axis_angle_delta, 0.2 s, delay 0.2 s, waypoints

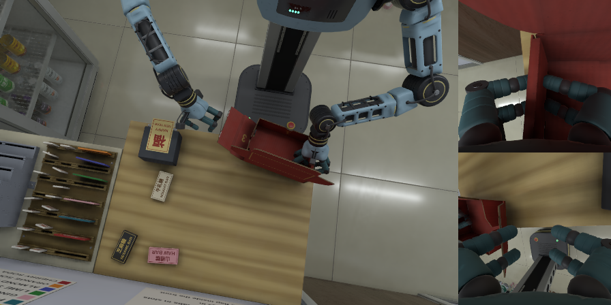R 428 -261 951, 26 40 -88, -12 -89 -45, 40, tips 19 -28 112, 19 28 113, -19 28 112, -19 -28 112. L 508 112 868, 60 10 -80, -13 -97 -22, 4, tips 19 15 107, 19 -5 108, -19 -2 106, -19 20 107. Base. Camera 714 -137 1919, -21 -4 -98, -16 99 0

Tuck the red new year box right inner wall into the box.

right position: -1.5 1.5 -5.6; rotation: 0.89 -0.21 -0.40 6.3; gripper: 4.1; thumb: 0.0 0.0 0.1; index: 0.0 0.0 0.0; middle: 0.0 0.0 0.0; ring: 0.0 0.0 0.0
left position: 0.1 0.3 -0.7; rotation: -0.80 -0.60 0.01 0.7; gripper: 0.0; thumb: 0.0 -0.5 -0.1; index: 0.0 0.7 -0.4; middle: 0.0 0.4 -0.3; ring: 0.0 -0.2 0.0
base: 0.0 0.0 0.0
